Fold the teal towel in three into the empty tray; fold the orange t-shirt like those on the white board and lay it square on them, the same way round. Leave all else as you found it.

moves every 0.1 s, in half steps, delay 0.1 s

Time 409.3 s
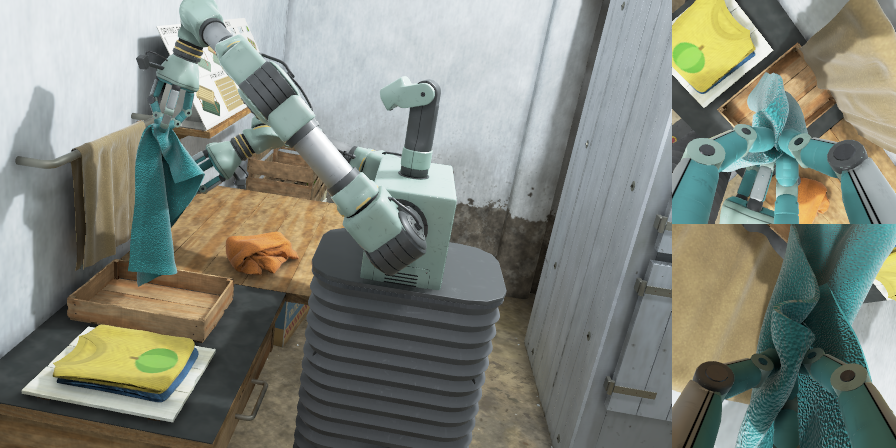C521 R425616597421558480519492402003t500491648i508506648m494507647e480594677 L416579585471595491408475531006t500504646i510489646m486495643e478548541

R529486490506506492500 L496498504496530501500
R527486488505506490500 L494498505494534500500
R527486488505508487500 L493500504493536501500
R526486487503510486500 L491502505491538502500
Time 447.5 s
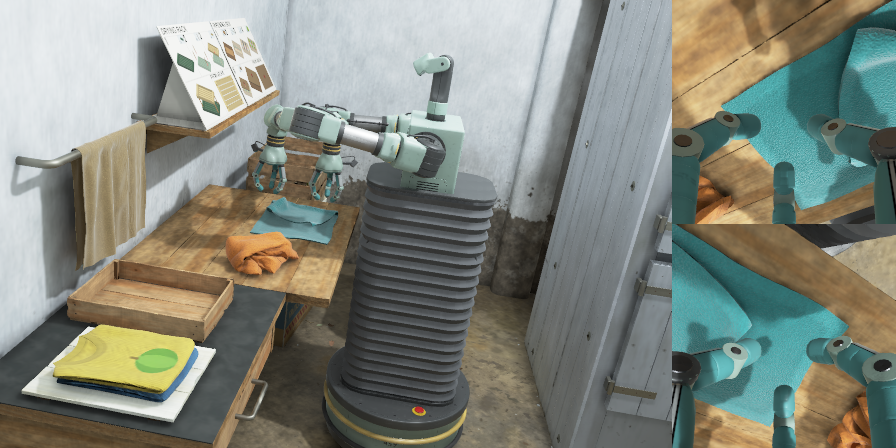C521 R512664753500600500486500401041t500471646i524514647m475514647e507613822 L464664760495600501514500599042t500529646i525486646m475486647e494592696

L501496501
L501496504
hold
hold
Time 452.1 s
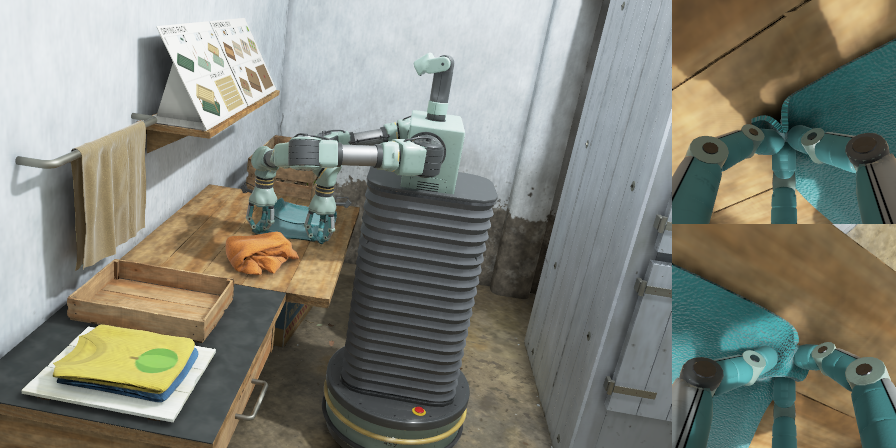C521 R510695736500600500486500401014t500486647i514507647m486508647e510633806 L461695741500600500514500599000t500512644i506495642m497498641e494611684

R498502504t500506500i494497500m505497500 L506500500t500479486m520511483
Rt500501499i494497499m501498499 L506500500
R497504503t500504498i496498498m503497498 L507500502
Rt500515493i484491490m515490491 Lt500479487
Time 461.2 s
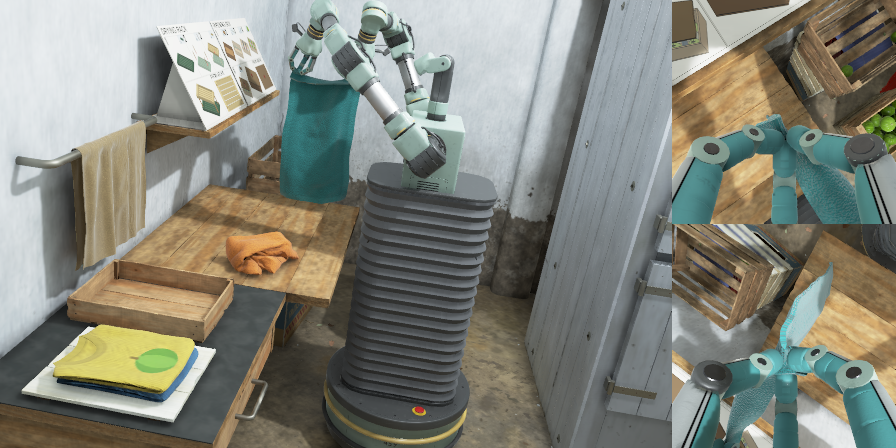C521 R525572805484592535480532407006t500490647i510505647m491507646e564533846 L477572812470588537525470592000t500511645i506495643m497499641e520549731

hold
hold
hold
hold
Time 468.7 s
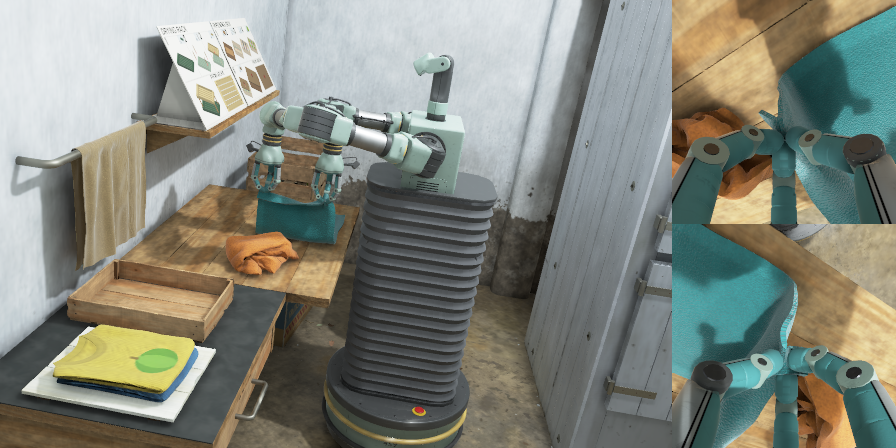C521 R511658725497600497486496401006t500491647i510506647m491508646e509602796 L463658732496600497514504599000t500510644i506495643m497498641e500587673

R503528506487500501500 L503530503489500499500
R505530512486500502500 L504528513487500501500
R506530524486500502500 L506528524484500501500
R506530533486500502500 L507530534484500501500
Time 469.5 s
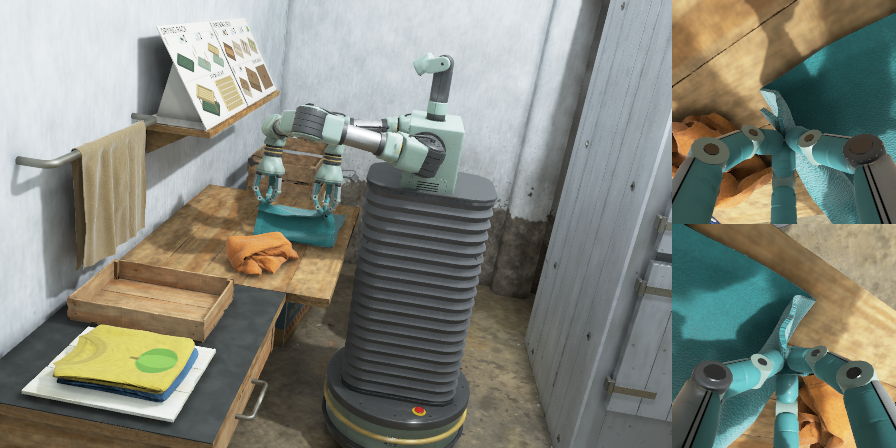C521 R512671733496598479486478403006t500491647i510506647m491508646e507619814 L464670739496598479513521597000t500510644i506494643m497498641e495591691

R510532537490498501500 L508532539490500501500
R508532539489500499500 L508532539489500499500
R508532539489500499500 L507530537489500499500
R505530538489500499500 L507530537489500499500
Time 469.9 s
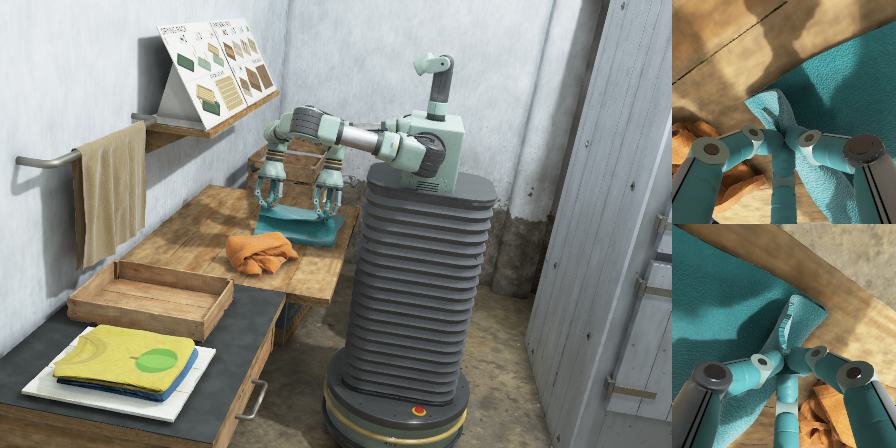C521 R513677739496596472486472405006t500491647i510506647m491508646e509627824 L465677746496596472514528595000t500510644i506494643m497498641e493594701

R507530537490500501500 L507528537490500501500
R507528534493500501500 L507528534491500502500
R507528531493500501500 L507528531493500501500
R506526530493500501500 L507526529494500503500
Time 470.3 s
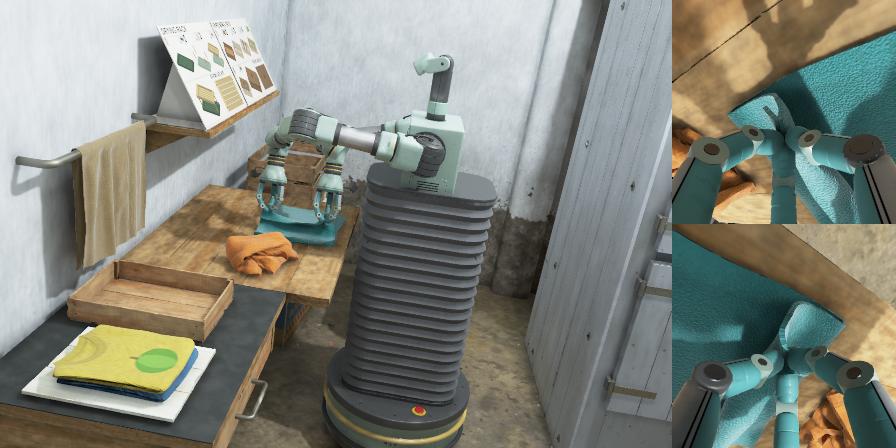C521 R514682745495594468487467406006t500491646i510506647m491508646e512632832 L466682751496594467513533593000t500510644i506495643m497498641e492597709

R506526530493500501500 L507526529496500501500
R506524527 L507524526496500501500
R506522524496500501500 L506520524496500501500
R505518520496500501500 L506518522496500501500
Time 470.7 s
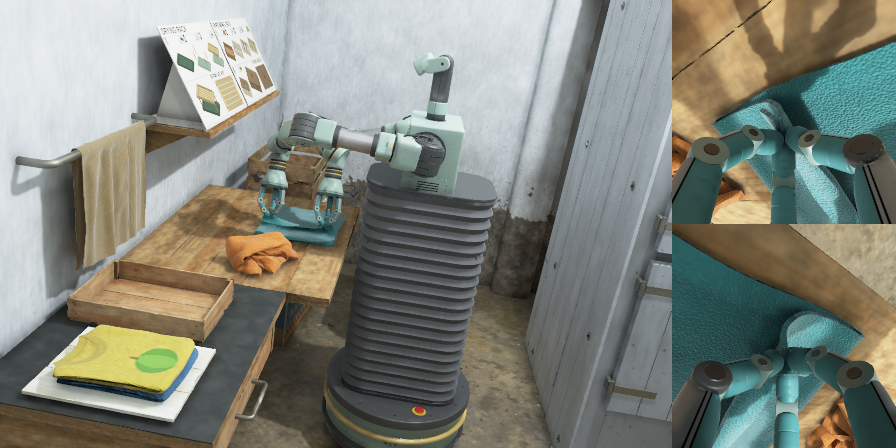C521 R515687750495593464487464408006t500491646i510506647m491508646e515637839 L467687756495593464513536592000t500510644i506495643m497498641e493601717

R505516517496500501500 L505516517496500501500
R505512514 L505512514
R504508507 L502506509
R503502503
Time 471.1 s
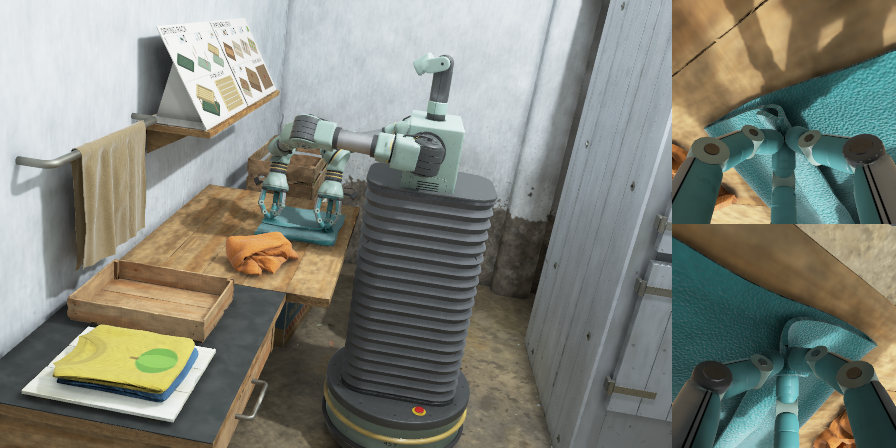C521 R515690753494592462487461409006t500491646i510506647m491508646e518641845 L467690760495592462513538591000t500510644i506495643m497498641e493605723

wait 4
R501498499 L503498497
R500498497 L502498496
hold
hold
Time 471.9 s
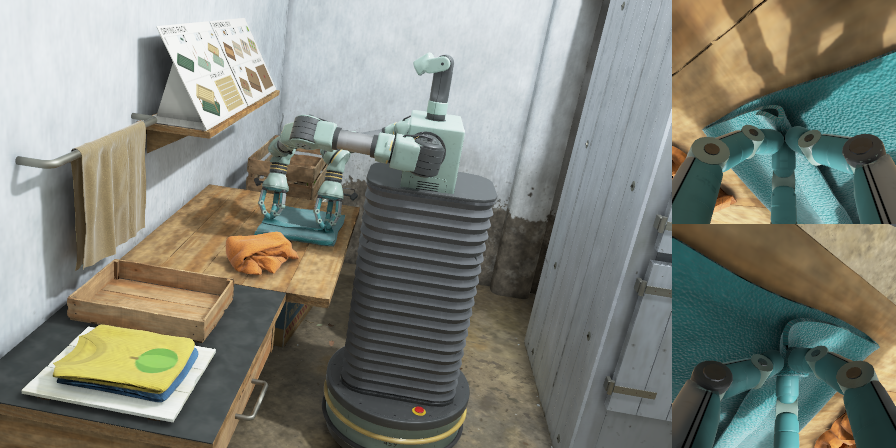C521 R515690753494592462487462409006t500491646i510506647m491508646e518641845 L467690760495592462513538591000t500510644i506495643m497498641e493605722

hold
Rt500526483i468481473m530479474 Lm520512483
Rt500516489i478487482m521485483 Lt500489493i485510489m511507491
Rt500495498i498499495m500497496 Lt500506499i504499499m492496501
Rt500481500i514508499m485506500 Lt500518502i518491503m479488505
Rt500479501i517510501m482508501 Lt500521503i521488504m477486505
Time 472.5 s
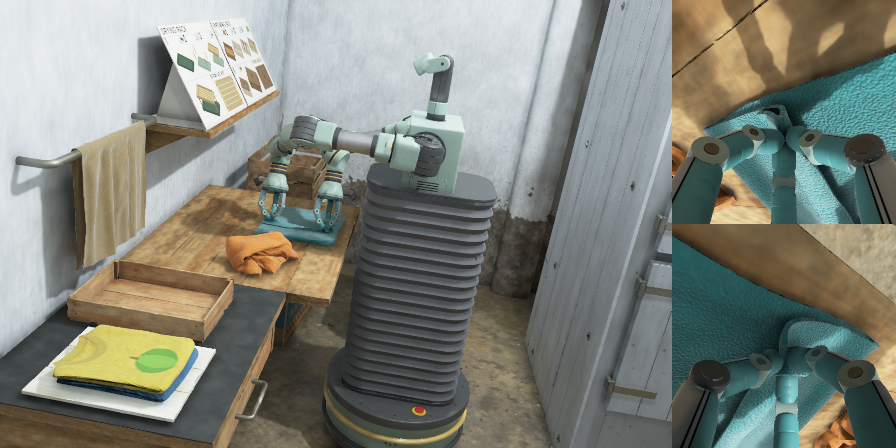C521 R515690753494592462487462409008t500489646i511506646m490508646e518641845 L467690760495592462513538591000t500511643i507496643m495498641e493605722

Rt500483501i517510502m483509502 Lt500515503i516491504m483489504
Rt500494501i507504501m492504501 Lt500505501m493495502
Rt500499500m499501500
Rt500501500
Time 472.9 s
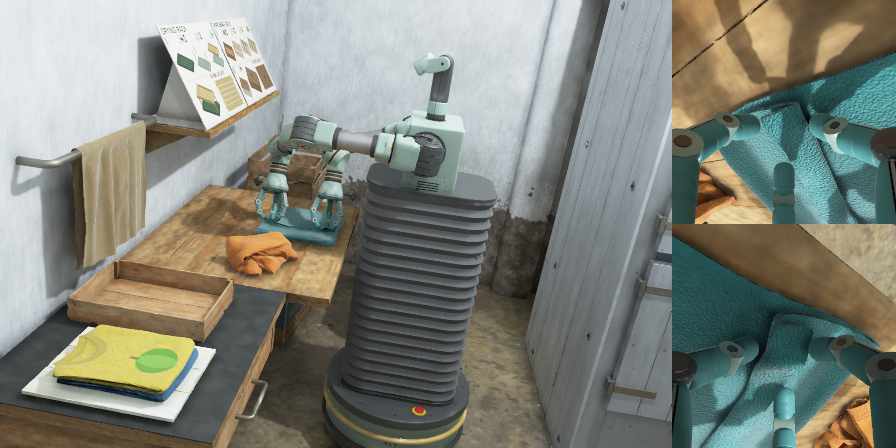C521 R515690753494592462487462409047t500469647i527516647m473516647e518641845 L467690760495592462513538591045t500531647i526485647m474485647e493605722

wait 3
R503498500
L503496500
R503496500
R503496500
L503496500
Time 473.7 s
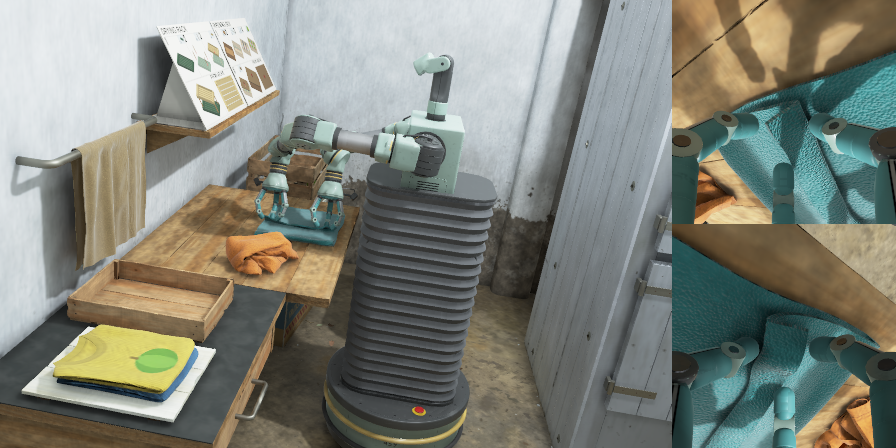C521 R515690753494592462487462409045t500470647i527515647m474516647e518641845 L467690760495592462513538591045t500530647i526485647m474484647e493605723

R501496501 L501496501
R501496501 L503496503
R503496503
L504496502
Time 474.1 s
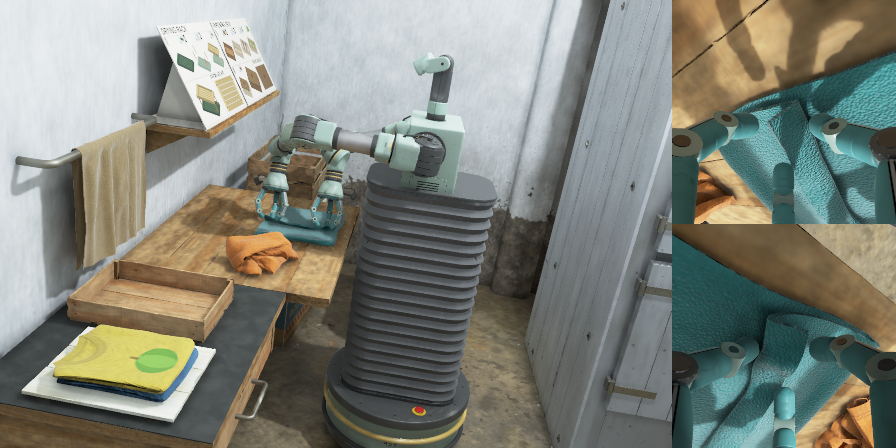C521 R515690753494592462487462409045t500470647i527515647m474516647e518641845 L467690760495592462513538591045t500530647i526485647m474484647e493605723

R503494503 L503494503
R503490503503500500500 L504490504503500500500
R504482507504500499500 L504482507504500499500
R504476510506500500500 L502476509506500500500
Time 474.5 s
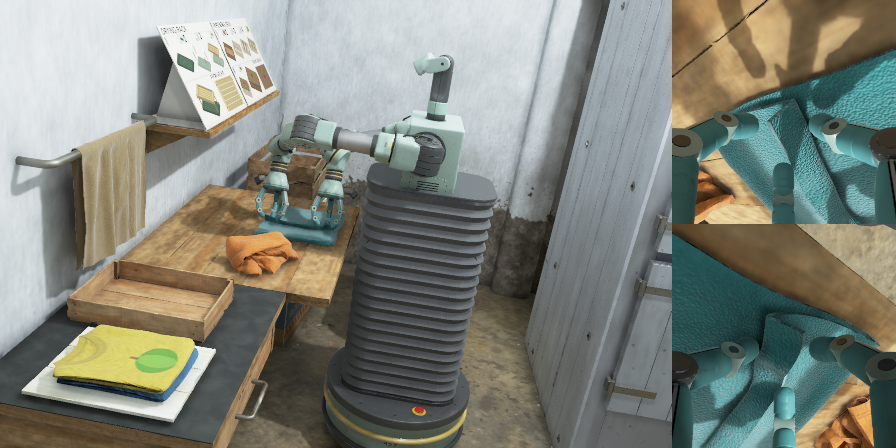C521 R515688754494593463487463408045t500470647i527515647m474516647e518639845 L468689761495593463513537592045t500530647i526485647m474484647e493604723

R505470512506500500500 L502470511506500500500
R502468511507500499500 L504468510506500500500
R502468509 L505468509506500497500
R503472506507500499500 L504470504507500499500
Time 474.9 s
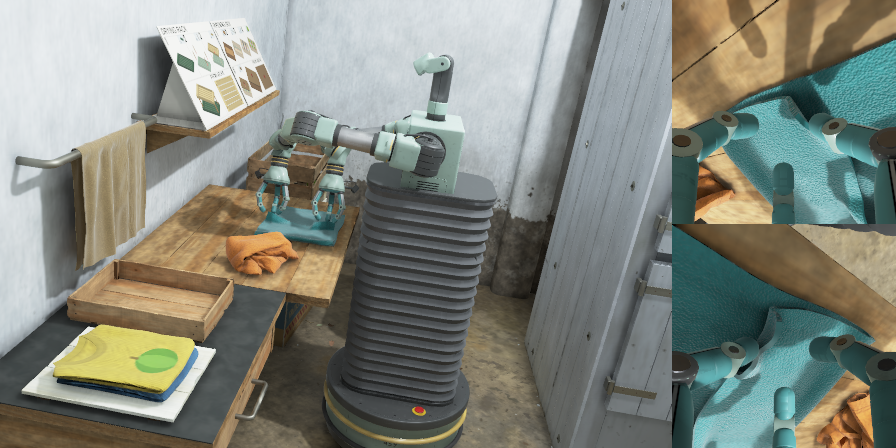C521 R516683757495594466487466407045t500470647i527515647m474516647e517635846 L468684763495594466513534593045t500530647i526485647m474484647e494601722

R503474497510500499500 L503472497510500499500
R503476489514500498500 L501476489513500499500
R501478477517500498500 L501478477516500496500
R501480469517500498500 L501478469519500497500
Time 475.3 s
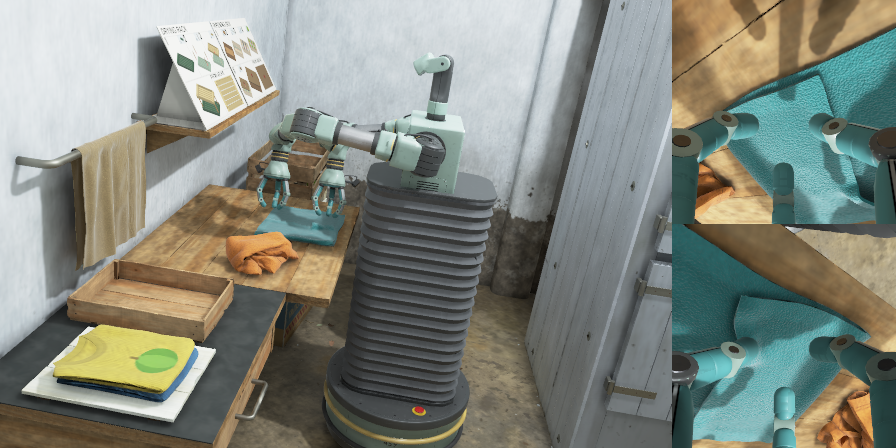C521 R516679756496596473486473405045t500470647i527515647m474516647e513629840 L468679763496596473514527595045t500530647i526485647m474484647e493598716

R500480462517500498500 L502478463517500498500
R502480458517500498500 L502480458517500498500
R501482456517500498500 L502484458517500498500
R502486458517500498500 L502486455517500498500e502512422
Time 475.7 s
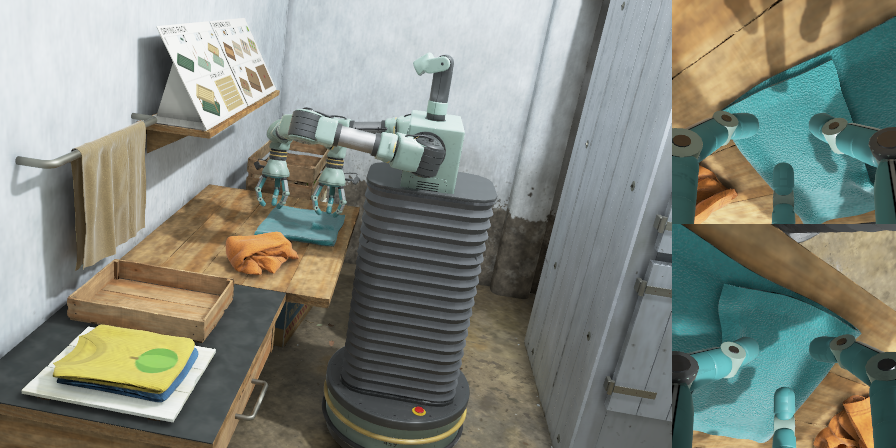C521 R516677750497598483486482403045t500470647i527515647m474516647e510624831 L468677757497598483514518597045t500530647i526485647m474484647e492597706

R500490459516500496500 L502490458516500496500
R500494462514500498500 L500494459514500498500
R500498465513500499500 L500498462513500499500
R500502465513500499500 L500502465513500499500
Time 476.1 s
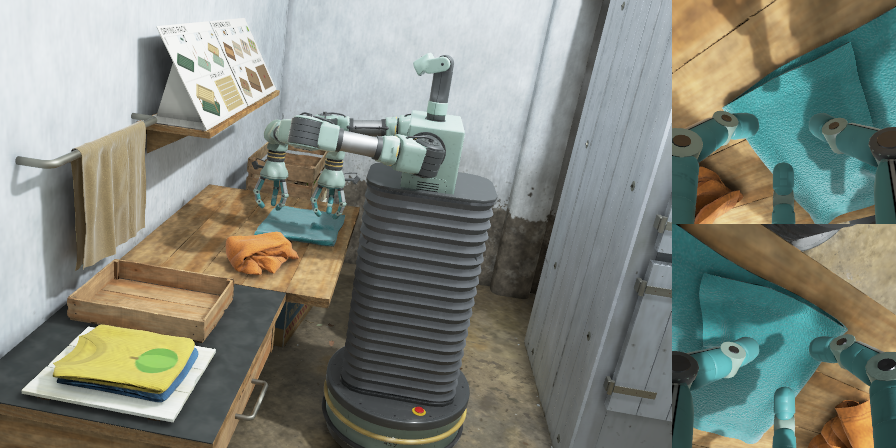C521 R515675743499600493486493401045t500470647i527515647m474516647e507619818 L467675749499600493514508599045t500530647i526485647m474484647e493598692

R499508466510500499500 L502508466511500498500
R499510466510500499500 L500510465511500498500
R499514469510500499500 L500514465510500499500
R499516469510500499500 L499516466510500499500
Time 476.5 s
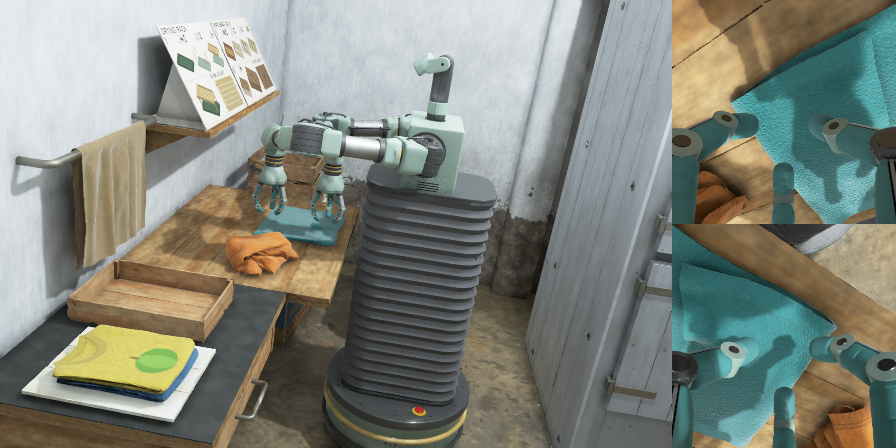C521 R515677736500600501486501401045t500470647i527515647m474516647e507617805 L467677742500600501514499599045t500530647i526485647m474484647e496601679

R499520469510500499500 L499520466510500499500
R497522467510500499500 L497522464510500499500
R497524467510500499500 L497522464510500499500
R499524469510500499500 L499522466509500498500
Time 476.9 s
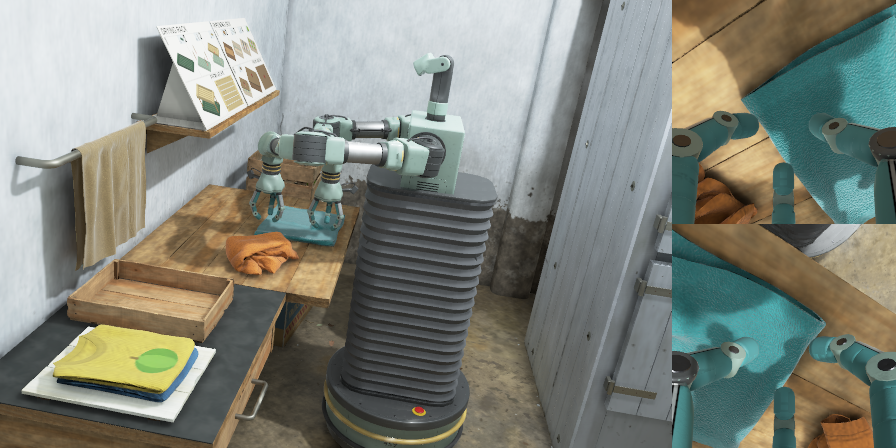C521 R514682730501600507486507401045t500470647i527515647m474516647e509617795 L466682736501600507514493599045t500530647i526485647m474484647e498606671

R501516480 L500516479
L502506490503500500500
R501498501
L503496503
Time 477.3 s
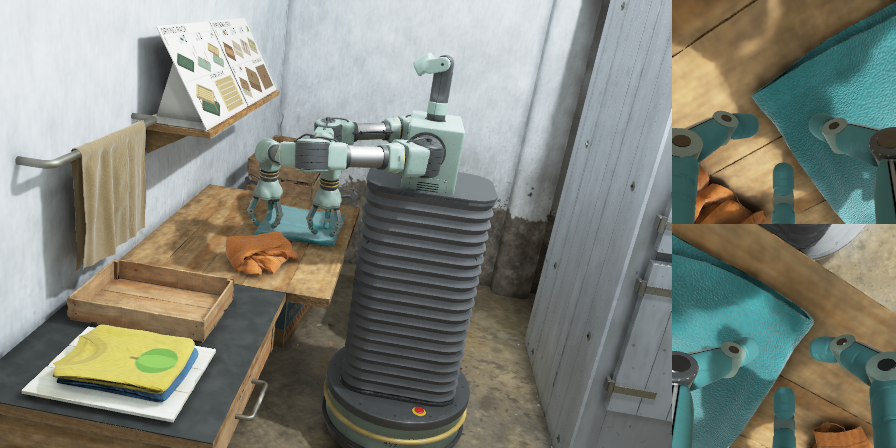C521 R514684727502599510486510402045t500470647i527515647m474516647e510618791 L466684733501599510514490598045t500530647i526485647m474484647e499608668

hold
hold
hold
hold
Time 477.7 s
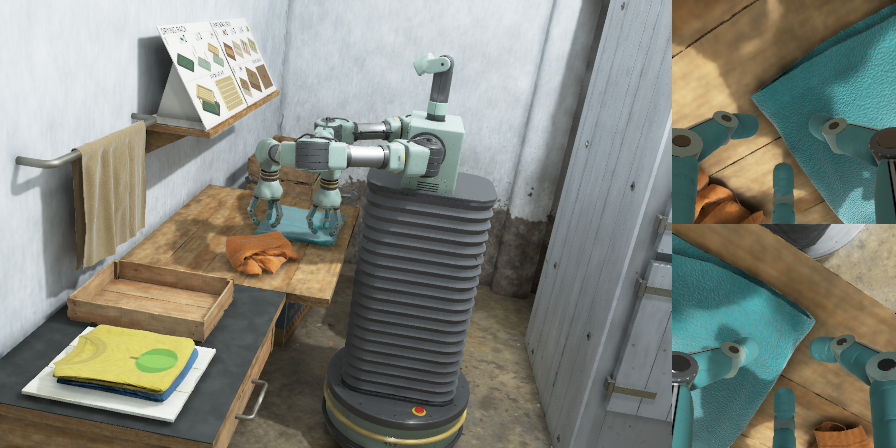C521 R514684727501599510486510402045t500470647i527515647m474516647e510618791 L466684733501599510514490598045t500530647i526485647m474484647e499608668

L503498503
hold
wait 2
R501502501 L501502501
R501508501 L501506501
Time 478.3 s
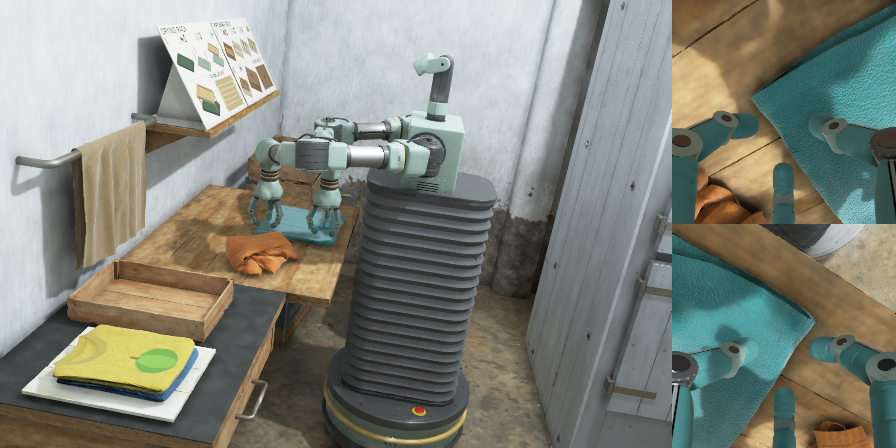C521 R514684727501599510486510402045t500470647i527515647m474516647e510618791 L466684733501599510514490598045t500530647i526485647m474484647e499608668

R503518500 L503516500
R503524500 L503522500
R503530500 L503530500
R501532499 L503532500
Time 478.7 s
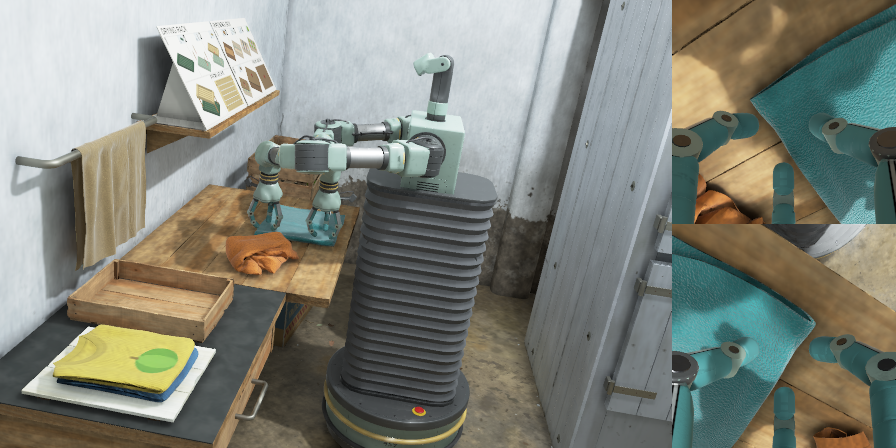C521 R514688727501599510486510402045t500470647i527515647m474516647e510621790 L466688733501599510514490598045t500530647i526485647m474484647e499610668

R501532499 L503532500
R501528499 L503528500
R503522500 L503522500
R503516500 L503514500
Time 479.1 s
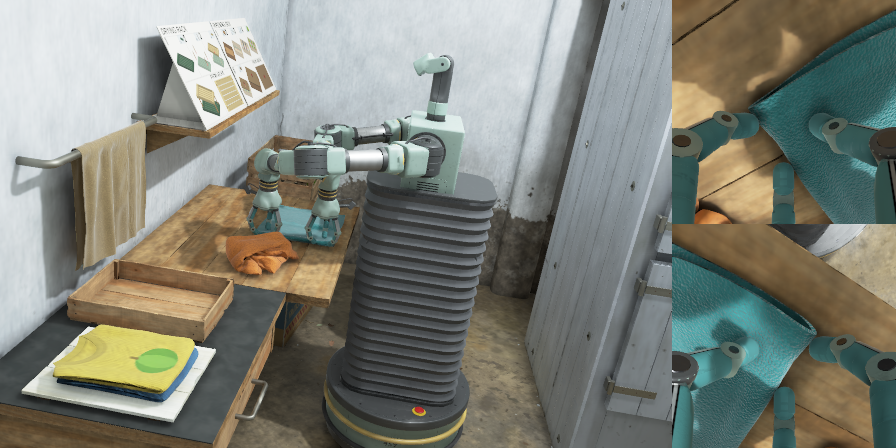C521 R513694726501599510486510402045t500470647i527515647m474516647e511625790 L466694732501599510514490598045t500530647i526485647m474484647e499614669

L503506500
hold
Lm500501500
Li500501500
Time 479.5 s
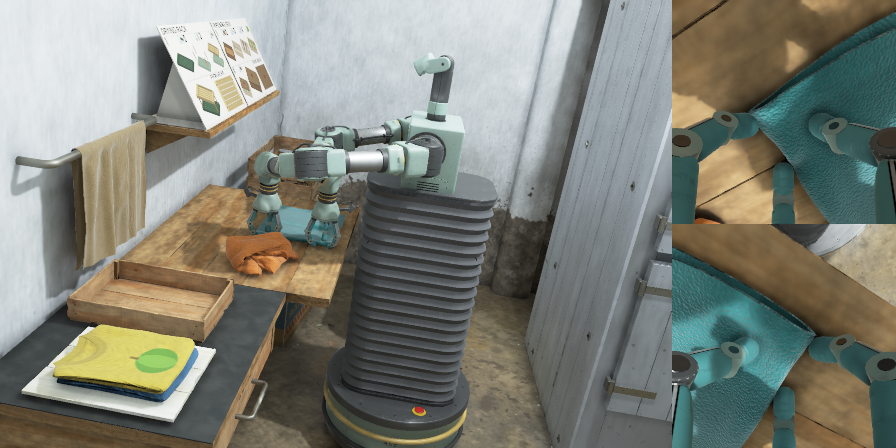C521 R513695726501599510486510402045t500469647i526515647m474515647e511626790 L466695732501599510514490598044t500531647i526485647m474485647e499614669

hold
Rt500504500i496498500m504498500 L501502501t500495500i496503500m504503500
Rt500505500m504497500 Li495503500
Rt500505500i496498500m504497500 Lt500494500m505503500
Rt500505500i496498500m504497500 L503502500t500494500i495503500m505503500
R501500501t500506500i496498500m504498500 Lt500494500i495502500m505503500
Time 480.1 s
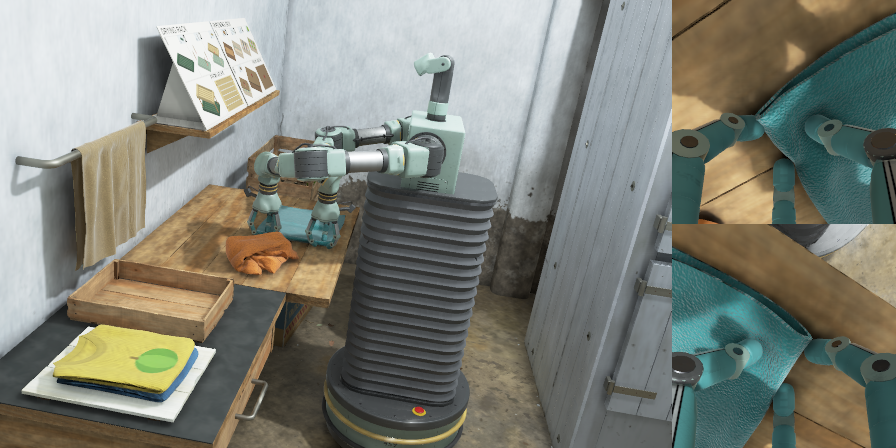C521 R514695726501599510486510402037t500473647i523513647m478513647e511626789 L466695733501599510514490598035t500527647i522488647m478487647e499614669

Rt500506500i496498500m504498500 Lt500494500i495503500m505503500
Rt500501499i496497500m505498500 Lt500499500i495503500m505503500
Ri496497500m505497500 Lt500500499i495503500m505503500
Ri496497500m505497500 Li495503500m505503500
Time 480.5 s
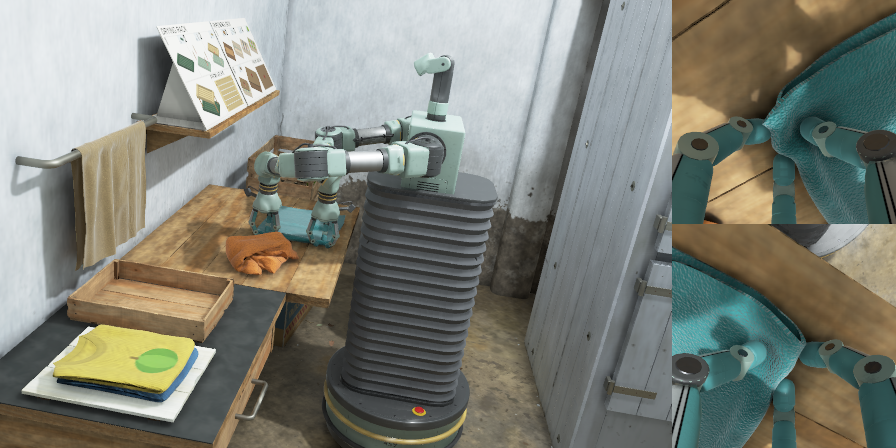C521 R513695726501599510486511402028t500475646i518510647m483510647e511625789 L466695733501599511514489598024t500524647i516491647m484491647e499614669

Ri495497500m505497500 Li495503499m506503499
Rt500500501i495497500m505497500 Li494503499m506503499
Ri495497499m505497499 Lm506503499
Ri495497499m506497499 Li495503500m506503500
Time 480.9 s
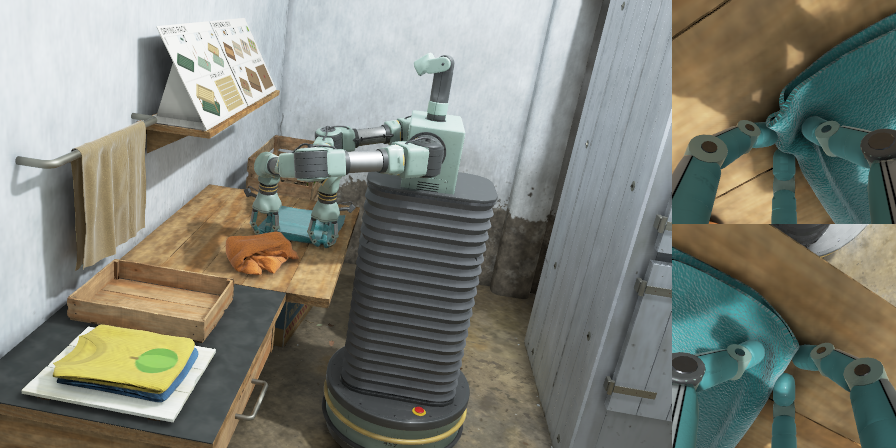C521 R513695726501599510486510402022t500474647i513508647m487508647e511625789 L466695732501599511514489598018t500525647i511494647m488493647e499614669

Ri495497500m506497500 Li495503500m506503499
Li494503499m507504499
Ri496498500m505496499 Lt500499500i493503499m508504499
Ri495497500m506496499 Li492503498m503501498
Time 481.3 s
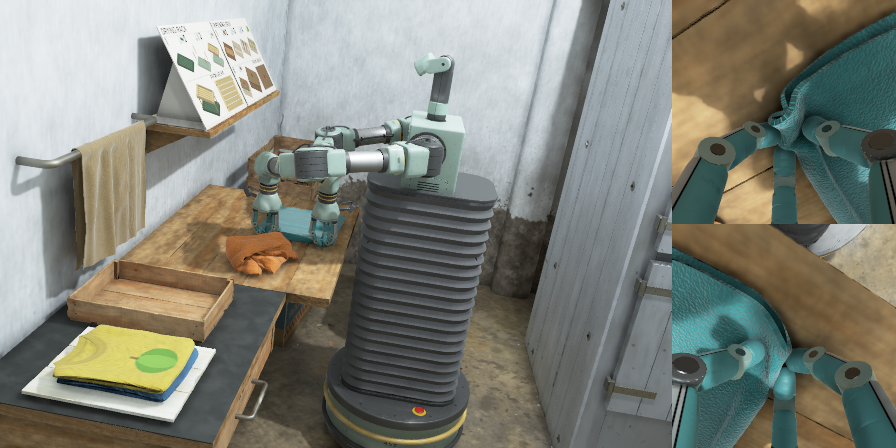C521 R513695726501599510486510402014t500474647i508505647m492505648e511625789 L466695732501599510514490598015t500525647i510496648m490495649e499614669

Ri495497500m506496499 Lt500489496i484508491m516508490
Rt500500499i495497499m506496499 Lt500478490i473514479m528515479
Ri494496499m506496499 Lt500472485i466518469m536519469
Rt500512496i486492491m514492491
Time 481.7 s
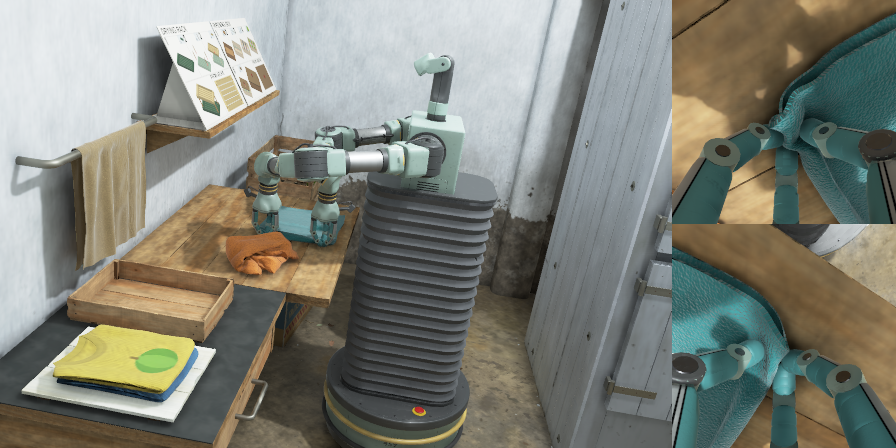C521 R513695726501599510486510402010t500474647i506503648m495503649e511625789 L466695732501599510514490598008t500520645i507498647m491498647e499614669

Rt500522491i474486479m525486479 Lt500476487
Rt500529486i466483468m534482467
Rm533484469 Li468516471
hold
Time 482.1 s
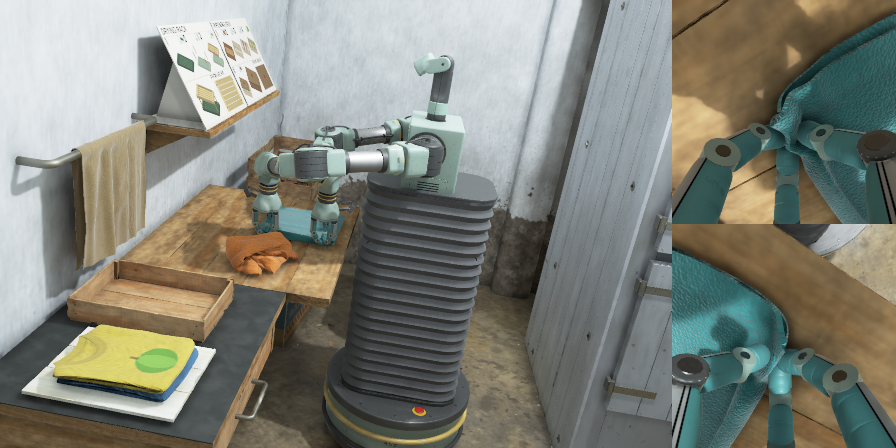C521 R513695726501599510486510402004t500480645i505499647m495499647e511625790 L466695732501599510514490598007t500519645i507498647m491499647e499614669

R503500500i468485470
L503502500
hold
hold
hold
R501500501
L504502499
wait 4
R500500500
hold
hold
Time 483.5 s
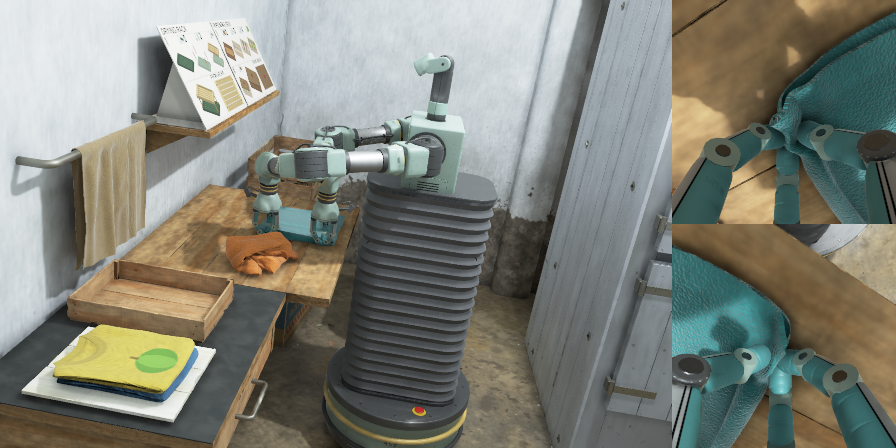C521 R513695726501599510486510402004t500480645i505500647m495499647e511625790 L466695732501599510514490598007t500519645i507499647m491499647e499614668

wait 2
R503492503 L506492503
R503482506 L505484506
R504468510499500501500 L505470512
R504460513 L504458516499500501500m534516471
